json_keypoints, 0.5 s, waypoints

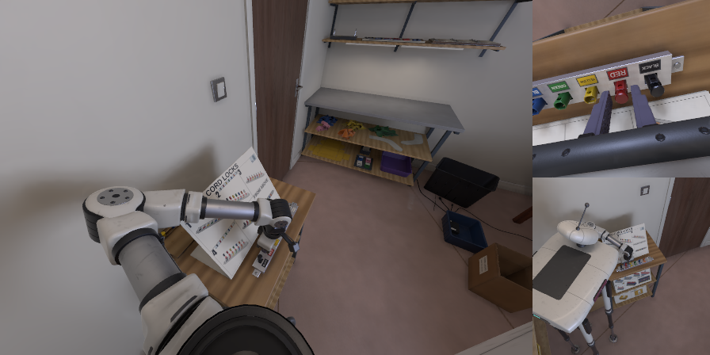R 570 -106 51, 12 12 -99, -73 68 0, 28. Base. Camera 251 -21 682, 72 -19 -66, -25 -97 0
{"arm": {"points": [556.0, -121.0, 169.3, 587.6, -122.5, 51.1, 552.6, -90.1, 50.9]}, "base": [0.0, 0.0, 0.000]}

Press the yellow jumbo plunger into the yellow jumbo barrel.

{"arm": {"points": [559.7, -110.9, 219.8, 590.4, -112.6, 101.4, 555.4, -80.2, 101.4]}, "base": [-0.7, -0.8, -0.001]}
